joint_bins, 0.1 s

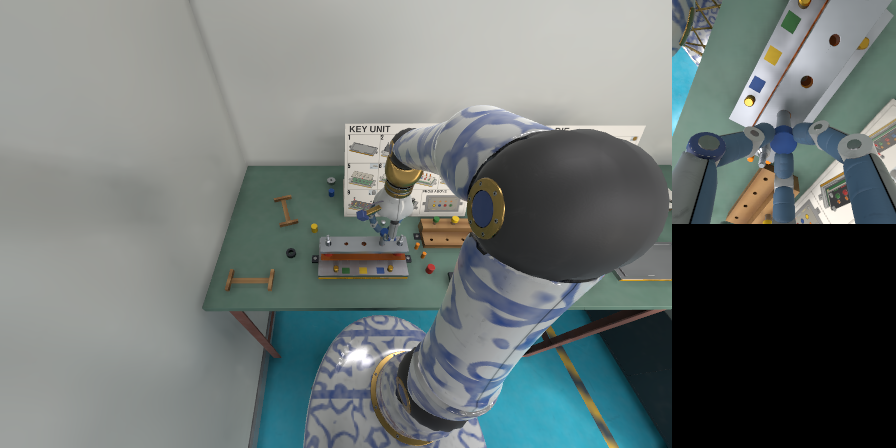R joints -14 6 -12 120 3 55 -2, 410 21 151, -1 3 -100, 100 3 -1, 18, tips 0 -18 146, 15 9 147, -14 8 146. Torso joints 520. Base. Camera 15 151 687, 61 0 -79, 0 -100 0

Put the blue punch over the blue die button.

128 129 128 129 128 127 128 7 128 128 128 128 128 128 128 128 128 128 128 128 128
